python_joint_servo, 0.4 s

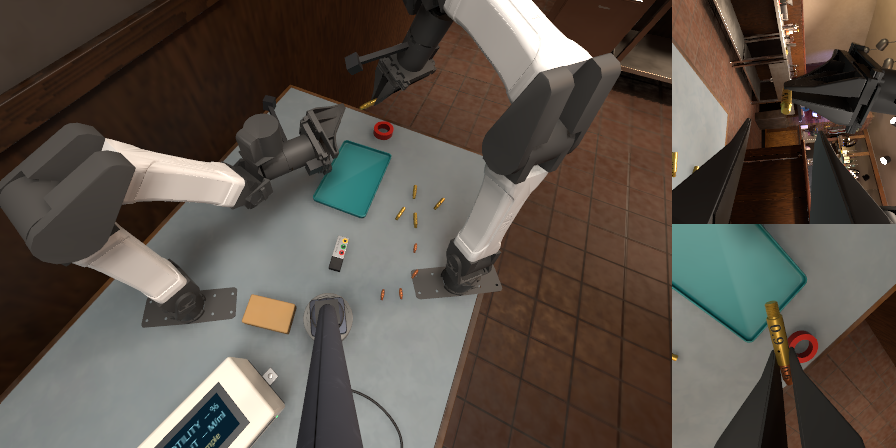R joints 15 13 68 81 84 77, 407 -144 228, 26 17 -95, 83 45 31, 9. L joints 46 2 140 -51 71 -110, 375 -57 220, 41 -91 -2, -29 -15 94, 46. Camera -96 -6 626, 47 -5 -88, -10 -99 0
right.servo_j([0.265, 0.229, 1.190, 1.417, 1.471, 1.350])
right.gripper.move(0.009)
left.servo_j([0.811, 0.039, 2.447, -0.892, 1.236, -1.914])
left.gripper.move(0.046)

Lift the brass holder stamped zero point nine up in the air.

right.servo_j([0.285, 0.218, 1.190, 1.423, 1.471, 1.406])
right.gripper.move(0.000)
left.servo_j([0.826, 0.086, 2.407, -0.917, 1.224, -1.945])
